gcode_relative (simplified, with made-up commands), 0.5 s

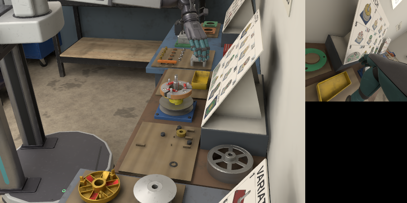R 749 -123 146, 0 -2 -100, 30 -95 2, 93, tips 15 -23 116, 21 116 111, 4 117 115, -12 118 112, -29 113 90. Base. Camera 573 -1399 660, -2 87 -50, 100 0 -4

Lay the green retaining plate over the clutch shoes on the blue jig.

G91 G1 X87.3 Y53.6 Z-1.2 A0.2 B0.5 C42.9 S93.1
M100 (thumb) 0.1 -1.1 -0.4
M100 (index) 0.0 -0.6 -0.2
M100 (middle) 0.0 0.2 0.9
